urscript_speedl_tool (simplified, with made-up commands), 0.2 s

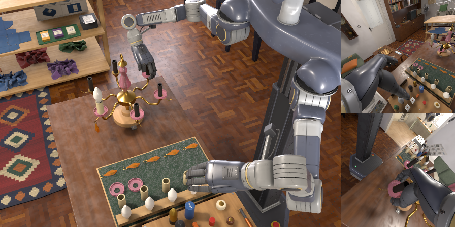R -102 1057 1293, 1 100 0, 54 -1 -84, 51, tips 14 13 124, 24 79 125, 6 80 126, -10 42 56, -22 41 51. L 111 785 539, -13 91 40, 98 16 -6, 96, tips 15 12 123, 21 -106 124, 4 -106 125, -13 -107 122, -28 -104 102. Base. Camera 1217, 0 72 70, 100 0 0

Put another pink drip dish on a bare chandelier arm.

right: speedl(in_tool([-0.001, 0.000, 0.011, 0.00, 0.00, 0.00]), a=5)
right: rq_move(108)
right: set_thumb([0.000, -0.025, 0.001])
right: set_index([0.000, 0.017, 0.001])
right: set_middle([0.000, 0.018, 0.001])
right: set_ring([0.000, 0.000, 0.000])
right: set_little([0.000, 0.000, 0.000])
left: speedl(in_tool([0.000, 0.000, 0.000, 0.00, 0.00, 0.00]), a=5)
left: rq_move(0)
left: set_thumb([0.000, 0.000, 0.000])
left: set_index([0.000, 0.000, 0.000])
left: set_middle([0.000, 0.000, 0.000])
left: set_ring([0.000, 0.000, 0.000])
left: set_little([0.000, 0.000, 0.000])
set_base([0.000, 0.000, 0.00])
